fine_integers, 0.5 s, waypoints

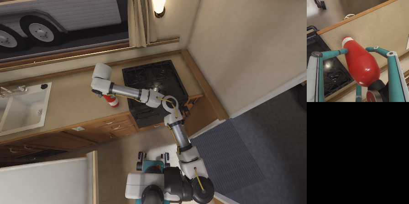R 580 359 1071, 19 32 -93, 55 75 37, 72, tips 0 -44 197, 37 13 199, -36 26 201. Base. Head 2 62. Camera 153 2 1758, 46 2 -89, 4 -100 0
57971,35890,107057,9190,28579,5690,7211,0,-4375,19682,3669,1336,19930,-3595,2633,20091,0,0,0,365,10824

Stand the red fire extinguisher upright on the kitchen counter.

57900,35948,106809,9039,28611,5614,8150,0,-4947,19729,4193,1711,19935,-4098,2868,20107,-3,11,2,383,10824
